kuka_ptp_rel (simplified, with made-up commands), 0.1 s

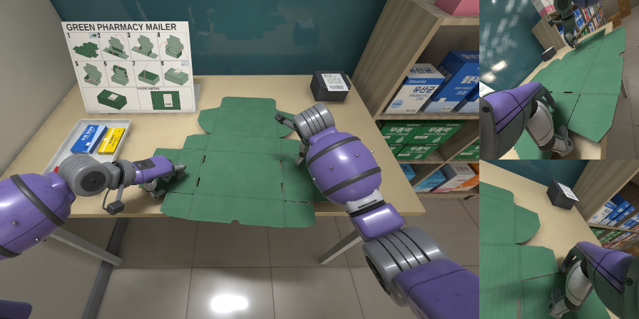R joints 55 11 -32 81 -1 -92 65, 569 -144 23, -10 9 -99, 77 -62 -13, 22, tips 16 17 107, 18 65 104, 6 43 74, -10 40 66. L joints 20 58 -22 111 64 -38 -16, 424 237 23, 11 -10 -99, -76 63 -15, 26, tips 20 -19 106, 16 -77 108, 6 -43 74, -10 -40 66. Torso joints 465. Base. Head 7 53. Camera 145 9 545, 60 7 -80, 12 -99 0

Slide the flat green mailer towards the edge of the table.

R: PTP_REL {A1 0.38, A2 0.23, A3 -0.36, A4 0.32, A5 0.42, A6 -0.49, A7 0.24}
R: GRIP(23.2)
R: SET_index({index_x -1.0, index_y 4.2, index_z 1.3})
L: PTP_REL {A1 -0.06, A2 0.42, A3 0.33, A4 0.37, A5 0.30, A6 -0.14, A7 0.22}
L: GRIP(25.8)
L: SET_thumb({thumb_x -1.2, thumb_y 1.2, thumb_z 1.0})
